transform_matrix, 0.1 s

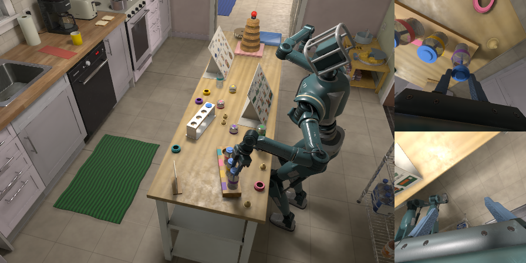R 304 -485 253, 0 0 -100, 0 -100 0, 110. L 222 624 168, 19 23 -96, -76 65 0, 40. Base. Camera -170 1525 1297, 42 -61 -67, -83 -56 0
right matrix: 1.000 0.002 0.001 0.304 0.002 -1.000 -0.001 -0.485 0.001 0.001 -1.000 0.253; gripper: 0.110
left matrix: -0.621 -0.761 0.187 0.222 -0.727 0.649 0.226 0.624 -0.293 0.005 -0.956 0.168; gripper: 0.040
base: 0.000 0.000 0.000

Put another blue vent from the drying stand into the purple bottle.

right matrix: 1.000 0.002 0.000 0.304 0.002 -1.000 -0.001 -0.485 0.000 0.001 -1.000 0.254
left matrix: -0.621 -0.761 0.188 0.222 -0.727 0.648 0.226 0.625 -0.294 0.003 -0.956 0.150; gripper: 0.034
